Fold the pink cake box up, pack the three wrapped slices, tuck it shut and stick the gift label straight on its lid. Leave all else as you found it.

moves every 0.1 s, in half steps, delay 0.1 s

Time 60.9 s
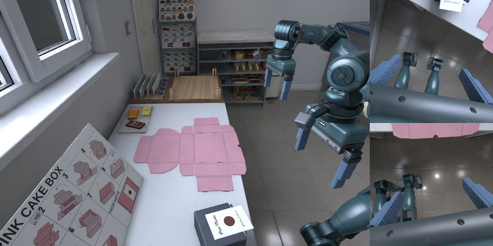C533 R581590439500600499482501598110e643551479 L570588338500600500481500598110e613546279

hold
R500494500 L500494500
R500480500e500480500 L500480500e500482500
R500464500e500464500 L500462500e500462500
R500452500e500452500 L500452500e500452500
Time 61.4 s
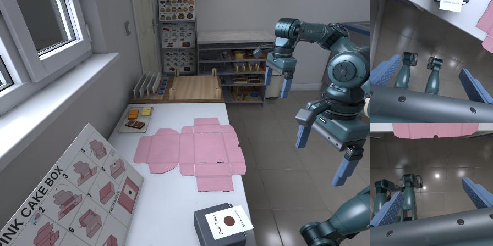C533 R581585439500600499482501598110e643547478 L570584338500600500481500598110e613542279

R500452500e500454500 L500452500e500454500
R500458500e500456500 L500458500e500456500
R500472500e500468502 L500474500e500468498
L500490500
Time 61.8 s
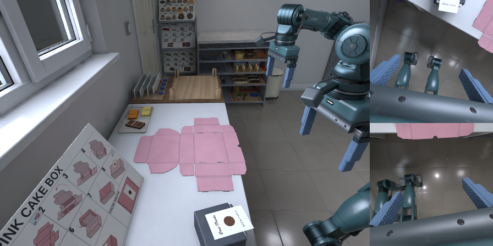C533 R581577439500600499482501598110e643538478 L570575338500600500481500598110e613533279

hold
hold
hold
hold
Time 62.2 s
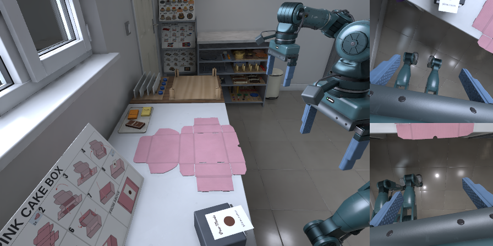C533 R581577439500600499482501598110e643538478 L570575338500600500481500598110e613533279

hold
B501498499
B503494498
B505490498
B506486497
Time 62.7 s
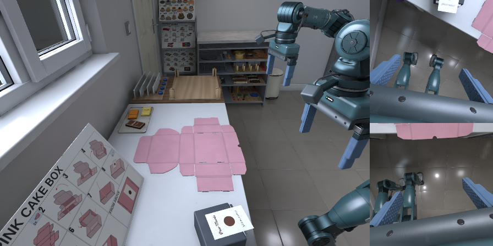C533 R581576440500600499482501598110e642538481 L569575340500600500482500598110e611533281

B508483496
B509480495
B511478494
B512475493
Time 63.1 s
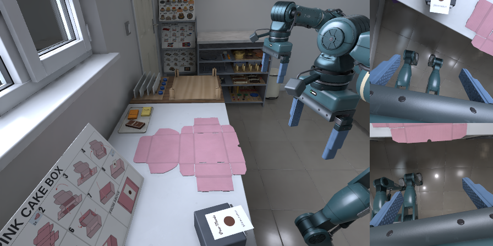C533 R578576447500600499483501599110e640538486 L565575347500600500483500598110e607533287

B513472492
B514469492
B516466492
B517465491
